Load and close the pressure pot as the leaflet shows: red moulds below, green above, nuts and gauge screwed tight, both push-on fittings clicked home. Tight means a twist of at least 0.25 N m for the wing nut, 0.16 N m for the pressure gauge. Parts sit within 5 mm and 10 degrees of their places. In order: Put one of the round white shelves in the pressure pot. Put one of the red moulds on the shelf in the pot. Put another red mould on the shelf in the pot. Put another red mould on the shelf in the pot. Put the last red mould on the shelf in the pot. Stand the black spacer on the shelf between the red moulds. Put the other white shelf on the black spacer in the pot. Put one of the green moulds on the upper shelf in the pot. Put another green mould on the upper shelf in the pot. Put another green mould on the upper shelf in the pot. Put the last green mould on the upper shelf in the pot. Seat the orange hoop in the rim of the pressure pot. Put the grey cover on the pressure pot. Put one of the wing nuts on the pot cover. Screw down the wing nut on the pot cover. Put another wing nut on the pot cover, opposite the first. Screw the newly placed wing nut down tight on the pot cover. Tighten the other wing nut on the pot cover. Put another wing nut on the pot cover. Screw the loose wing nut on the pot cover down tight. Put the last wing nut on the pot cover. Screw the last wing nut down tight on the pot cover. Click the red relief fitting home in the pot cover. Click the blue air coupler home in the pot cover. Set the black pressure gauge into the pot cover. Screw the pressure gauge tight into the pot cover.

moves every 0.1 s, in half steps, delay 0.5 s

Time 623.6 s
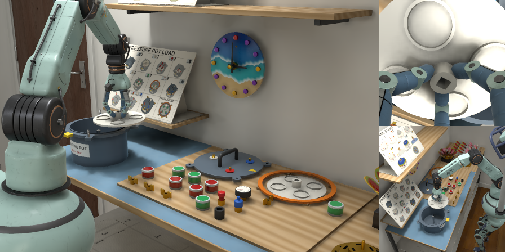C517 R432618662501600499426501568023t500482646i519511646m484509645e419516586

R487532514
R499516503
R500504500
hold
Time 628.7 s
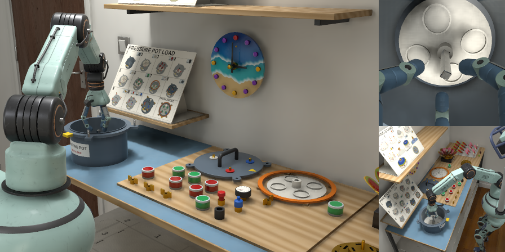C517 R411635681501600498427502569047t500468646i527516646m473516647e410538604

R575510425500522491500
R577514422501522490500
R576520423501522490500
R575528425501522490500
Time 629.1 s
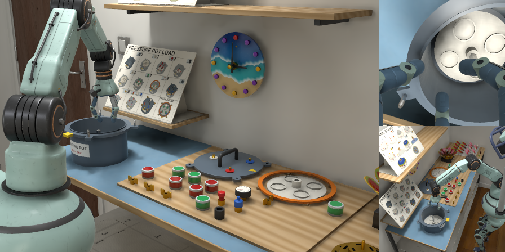C517 R425625667506600499438505578047t500468646i527516646m473516647e414523593

R571540430501520490500
R565552433502520492500
R555564443502518492500
R541576458502516492500
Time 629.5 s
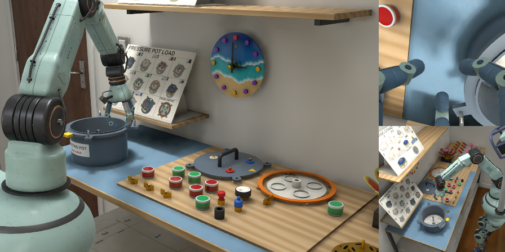C517 R441627650512599498452507587047t500468646i527516646m473516647e420514583

R526570476503512494500
R510552490
R502530496501502497500
hold
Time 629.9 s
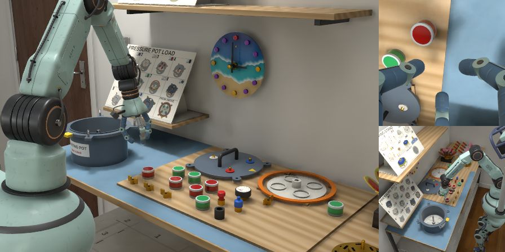C517 R456637635518598498466508594047t500468646i527516646m473516647e426512579

hold
hold
hold
Rt500477500i490494501m510494500
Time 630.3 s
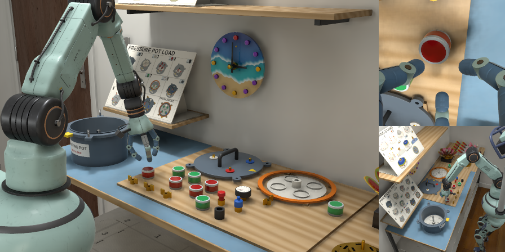C517 R461650631521598498473508596047t500468646i527516646m473516647e431518583

hold
Ri489494500m510494500
hold
hold
hold
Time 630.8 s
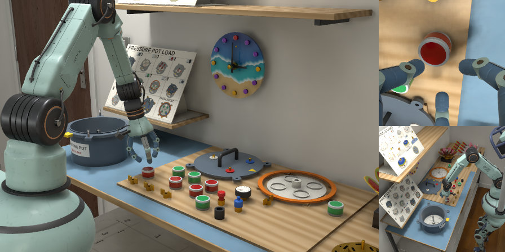C517 R461651631522598498474508596047t500468646i527515646m473516647e431518584

hold
hold
hold
R496514498500502500500
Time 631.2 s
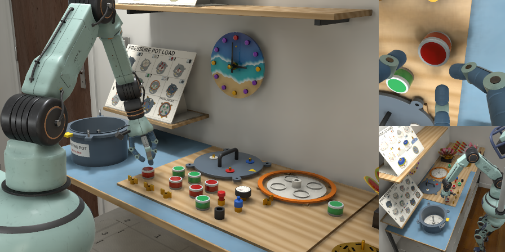C517 R461651631522598498474508596045t500446646i515509647m484509647e431518584

R493528495
R495538496
R497540499
R500532500
R500522500
R500510500
hold
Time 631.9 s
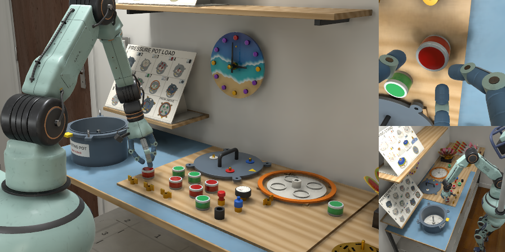C517 R460654630522598497474508596044t500446646i515509647m485509647e431520585

hold
Rt500507500i498499500m502498500
hold
hold
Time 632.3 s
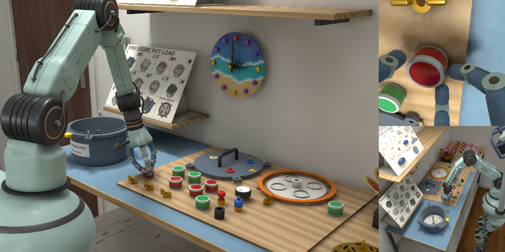C517 R460660630522598497475508596044t500446646i515509647m485509647e432524589

Rt500503500i498499500m502499500
Ri498499500m502499500
Rm502499500
Rt500502500i498498500m502499500
Rt500503501m503499500
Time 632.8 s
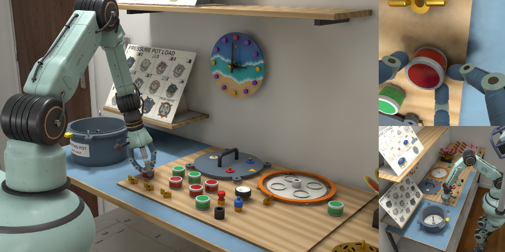C517 R460661630522598498474508596039t500450646i514508647m486508647e432524589

hold
R500502500t500504501
Rt500504500m504499500
Rt500504499m503499499
R500498500t500502499m503498499
R500482500
R498460501
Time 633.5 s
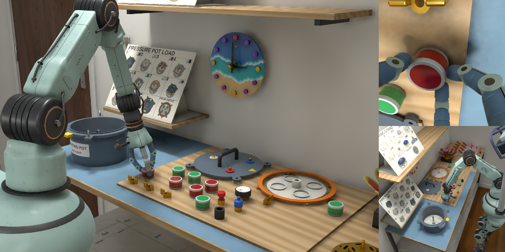C517 R460661630522598497474508596034t500453648i512507648m488507648e432524589

R496430505
R491408512500496500500
R483402526
R474408540498496501500
R464422557498494501500
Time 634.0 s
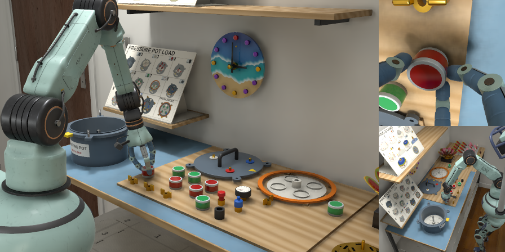C517 R460658630522598497474508596034t500453647i512507648m489508648e432523588

R454434570500494500500
R448454578500494500500
R443470583501494502500
R443484585501496502500
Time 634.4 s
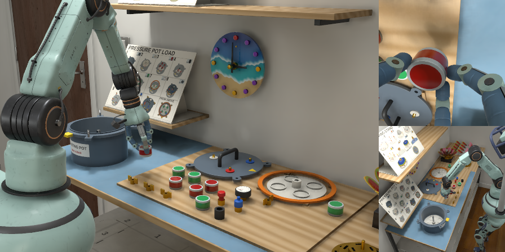C517 R457639634522598498472508596034t500453647i512507648m489508648e427514580

R442490588500496500500
R442498588502494499500
R440502589502494499500
R442508588503494501500
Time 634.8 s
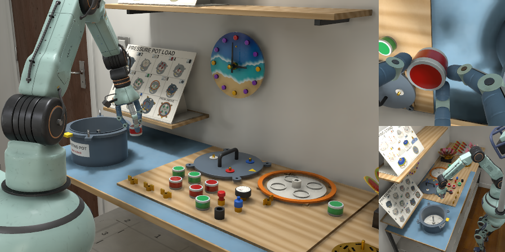C517 R447626649521598499468508594034t500453647i512507648m489508648e421512580

R445516586
R454542570500496500500
R468568548
R484582525
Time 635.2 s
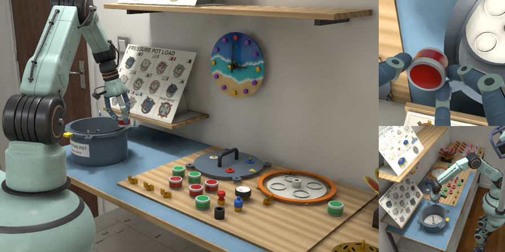C517 R434625669522598500464508593034t500453647i512507648m489508648e415521591

R495582507
R500564500
R502540499
R500518500
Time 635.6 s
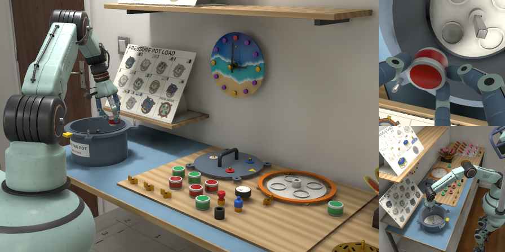C517 R423631685521598500461509592034t500453647i512507648m489508648e410536602

hold
R500500500
hold
R500502500
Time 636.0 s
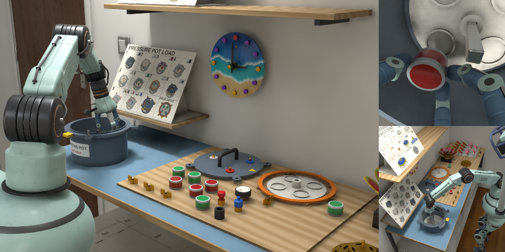C517 R422647687521598500461508592034t500453647i512507648m489508648e409546608

R500512500
R500524500
R500536500502498499500
R500544500
R500536500
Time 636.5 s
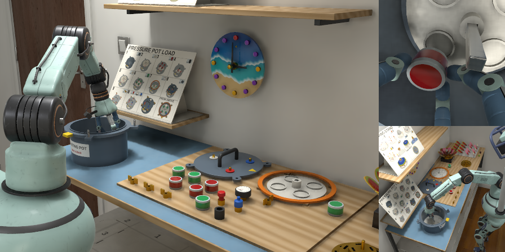C517 R422648687521598501461508592034t500453647i512507648m489508648e409548609

R500526500
R500516500
R500512500
R500508500
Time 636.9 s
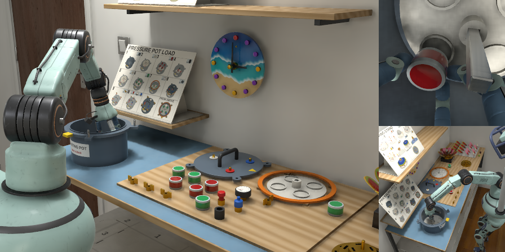C517 R422654687522598501461507592034t500453647i512507648m489508648e409550610

hold
hold
hold
hold
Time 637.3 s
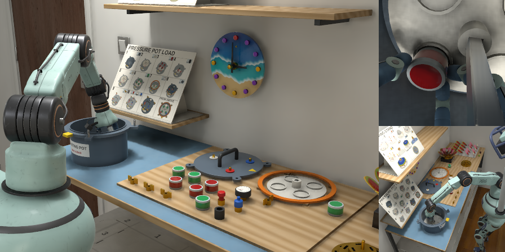C517 R422660687522598502461507592034t500453647i512507648m489508648e409554611

hold
R498502501
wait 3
Rt500491500i502501500m498501500
hold
Rt500491500
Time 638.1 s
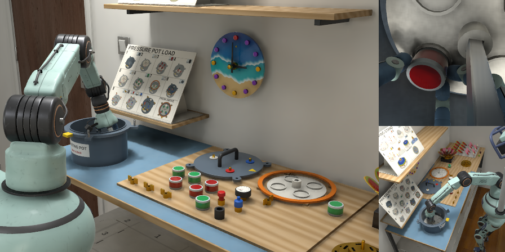C517 R422660687522598502461507592034t500453647i512507648m489507648e409554611

Ri502501500m498501500
Rt500501500m497501500
hold
Ri501500499m497501500
Ri500500499
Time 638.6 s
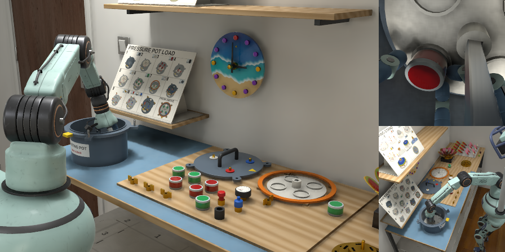C517 R422661687522598502461507592041t500445647i513508647m488508648e408555611

Rm499500499
Rt500501500
Rm501499499
hold
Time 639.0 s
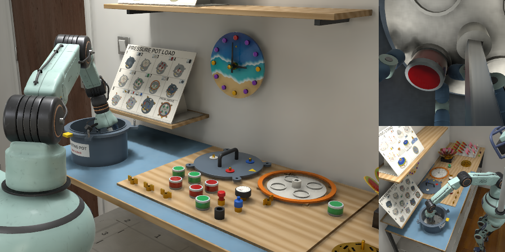C517 R422661687522598502461507592044t500445647i515508647m485509648e408555611

R500496500
R502480499
R502458499
R499428498
R499406498
R503396494498502501500
R513398486498506501500
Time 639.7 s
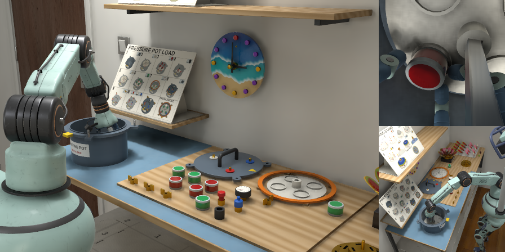C517 R422660687522598502461507592043t500446647i515508646m485509647e409554611

R532418463500508500500
R549440440500510500500
R561468424498512501500
R567490419498512501500
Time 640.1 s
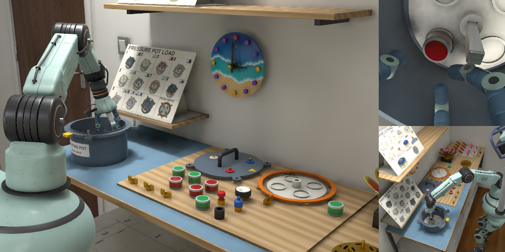C517 R422643687522598502461507592043t500446647i515508646m485509647e409545608

R570508417500514500500
R567516420500514500500
R567522420498514501500
R567524419497514499500
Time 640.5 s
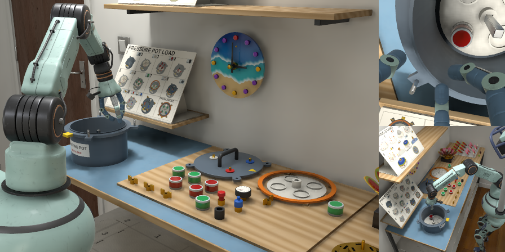C517 R430627677521598501466507594043t500446647i515508646m485509647e412531599

R568524418499514498500
R567524419500514500500
R565524420498514501500
R566524421497514499500
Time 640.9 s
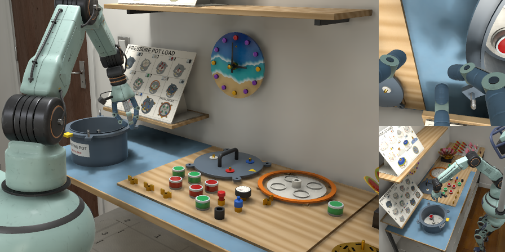C517 R444629659521598499476506597043t500446647i515508646m485509647e419520589

R566524421499514498500
R565526420500514500500
R565530420500512500500
R566534421499512498500
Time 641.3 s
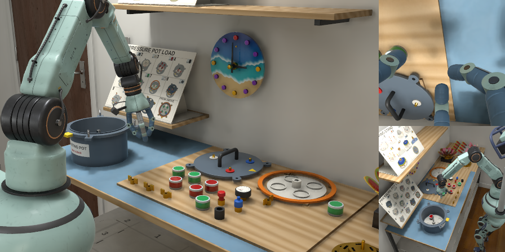C517 R459634641520598496487506599043t500446647i515508646m485509647e426515582

R558538432499510498500
R550542442499508498500
R532540459499506498500
R515528482499504498500
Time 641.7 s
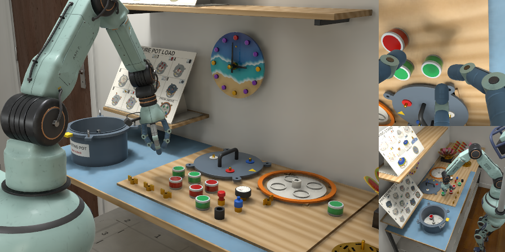C517 R473640624520598494497507600043t500446647i515508646m485509647e434513576

R504516495
hold
R500500500500500500500
hold
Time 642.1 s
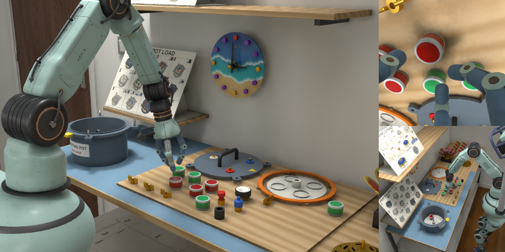C517 R485648609520598492504507600043t500446647i515508646m485509647e443515573

hold
R498512501
R498526504
R498536504
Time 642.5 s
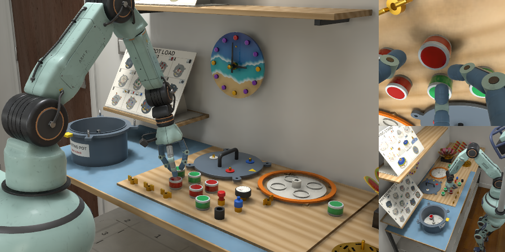C517 R486651608520598492505507600043t500446647i515508646m485509647e445517574

R499536503
R500530500
R500520500
hold
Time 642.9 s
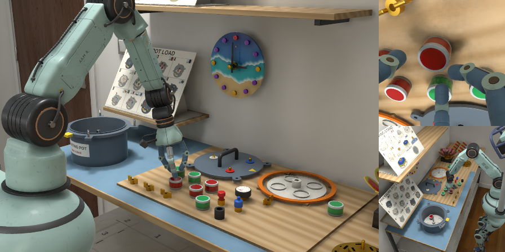C517 R486653608520598492505507600043t500446647i515508646m485509647e445518575

R500502500
hold
hold
Rt500507500i498499500m502499500
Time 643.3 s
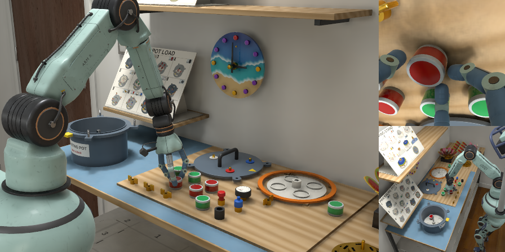C517 R486660608520598492505507600043t500446647i515508646m485509647e448523578

hold
Ri498499500m502499500
Ri498499500m502499500
Ri498499500m502499500
Rt500503499m502499500
Rt500504499i498498500m503499500
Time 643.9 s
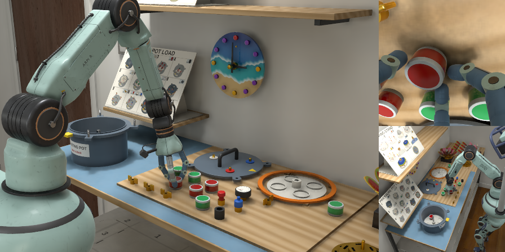C517 R486661608520598492505507600040t500449647i514508647m486508647e448523579

Rt500504499
Rt500504499m502498500
Rm502497500
Rt500503500
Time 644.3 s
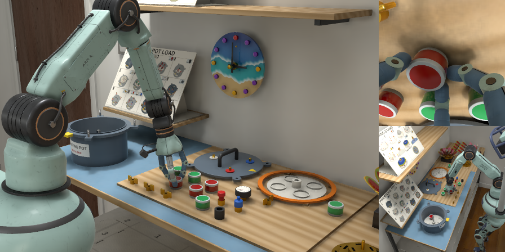C517 R486661608520598492505507600036t500452647i512507647m487507647e448523579

Rm503497499
R500498500t500503501
R498480501498502501500
R493458504500506500500
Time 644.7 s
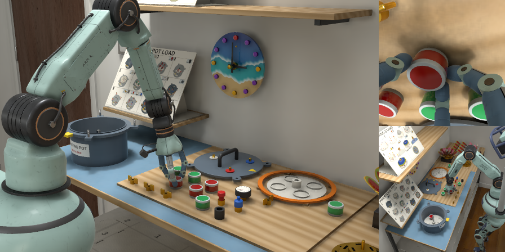C517 R486661608520598492505507600034t500453646i512507647m488507648e448523579

R475438521501514502500
R455426539501524502500
R437430554502530503500
R427444562502532503500
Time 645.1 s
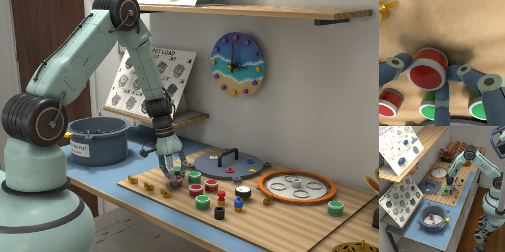C517 R486660608520598492505508600034t500453647i512507648m489507649e448523579

R423456567502534503500
R423462567501536502500
R423466567501536502500
R421468568501538502500
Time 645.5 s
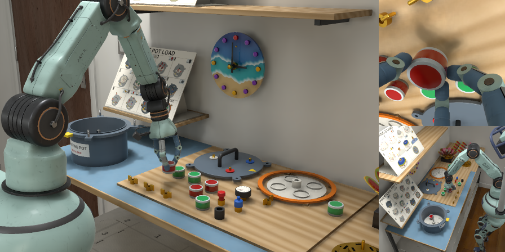C517 R479646614518598490518507598034t500453647i512507648m489507649e441516576

R421470568501538502500
R423470567499538503500
R421470568499538503500
R421472568501536502500
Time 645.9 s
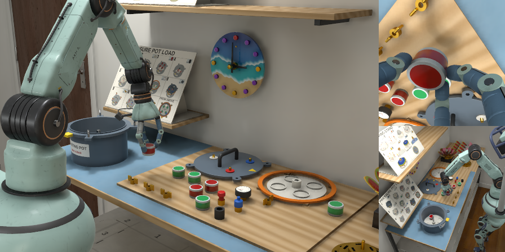C517 R462637628514598487543506590034t500453647i512507648m489507649e432514578

R419474571500536500500
R420478570498534501500
R418488570498532501500
R421502568497530499500
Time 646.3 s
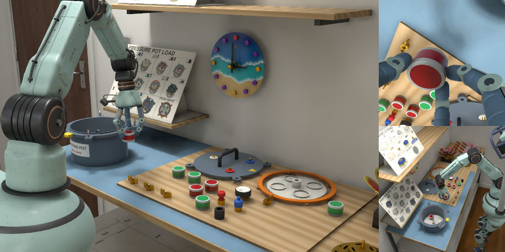C517 R445630643508598483567507574034t500453647i512507648m489507649e424516584

R437536554497526499500
R457570538500520500500
R479590519
R494590506501502502500
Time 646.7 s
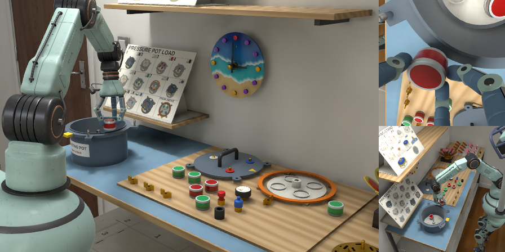C517 R427624658504598480584508554034t500453647i512507648m489507649e417522592

R500568500
R502544499
R500520500
hold
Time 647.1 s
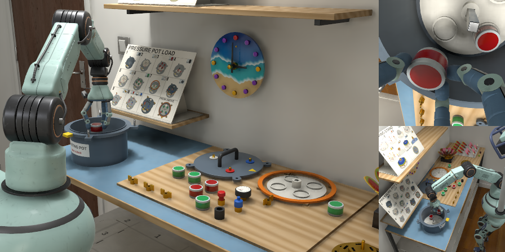C517 R415635669501598478592508538034t500453647i512507648m489507649e412535602

hold
hold
hold
R500512500
